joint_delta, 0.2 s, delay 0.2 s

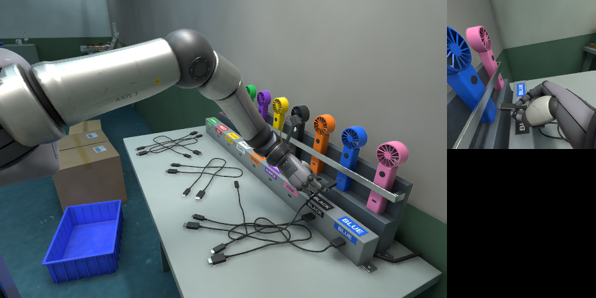R joints 108 -2 15 68 91 66 26, 650 -213 912, 77 -30 -56, -44 -89 -12, 1, tips 13 30 104, 13 50 105, 6 38 55, -8 36 49. Torso joints 777. Base. Camera 170 -573 1269, 45 78 -43, 87 -49 1

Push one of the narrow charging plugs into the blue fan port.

R500504506491510506470499t501505498i501495498m500500500r500500500 B500500500
